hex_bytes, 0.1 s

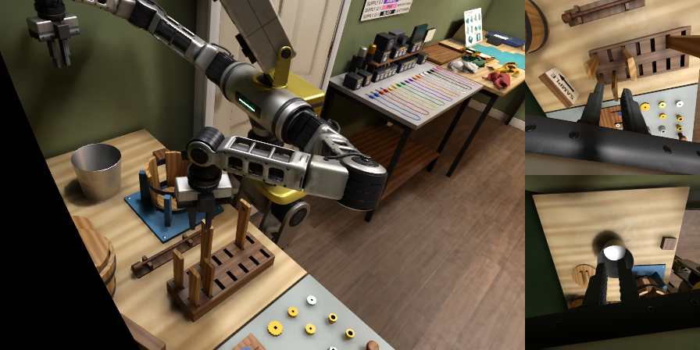R -499 472 993, 0 100 0, 58 0 81, 16. L -53 613 571, -2 100 0, 95 2 30, 25. Base. Camera 864, 9 62 78, 99 -14 0

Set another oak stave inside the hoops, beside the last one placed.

800800800800800800D9F7638138887EA7FC68DC6B800800800
